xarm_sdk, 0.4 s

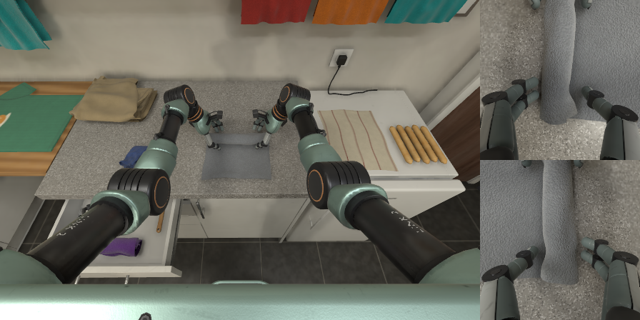R 667 -69 182, 11 40 -91, 99 0 12, 66, tips 0 -42 146, 12 41 146, -12 41 147. L 661 84 183, 11 -41 -91, -99 0 -12, 66, tips 0 42 146, 12 -41 147, -12 -41 147. Base. Head 0 56. Camera 127 0 829, 55 0 -83, 0 -100 0
right.set_servo_cartesian([666.6, -69.3, 182.3, 172.6, -23.7, 93.1])
right.set_gripper_position(443)
right.move_thumb(0.0, -42.1, 145.6)
right.move_index(11.5, 40.7, 146.4)
right.move_middle(-11.5, 40.7, 146.8)
left.set_servo_cartesian([660.8, 83.8, 183.1, -172.3, -24.0, -93.1])
left.set_gripper_position(444)
left.move_thumb(0.0, 42.1, 145.5)
left.move_index(11.5, -40.9, 146.7)
left.move_middle(-11.5, -40.9, 146.6)
base.move(0.0, 0.0, 0.0)
head.move(0.0, 56.1)

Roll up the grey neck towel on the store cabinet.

right.set_servo_cartesian([660.5, -68.8, 182.3, 174.2, -23.7, 92.4])
right.set_gripper_position(446)
right.move_thumb(0.0, -42.0, 145.6)
right.move_index(11.5, 40.8, 146.2)
right.move_middle(-11.5, 40.9, 146.4)
left.set_servo_cartesian([655.3, 83.7, 183.9, -174.0, -24.1, -92.4])
left.set_gripper_position(446)
left.move_thumb(0.0, 42.4, 145.8)
left.move_index(11.5, -41.7, 146.2)
left.move_middle(-11.5, -41.1, 146.3)
base.move(-0.1, 0.0, 0.0)
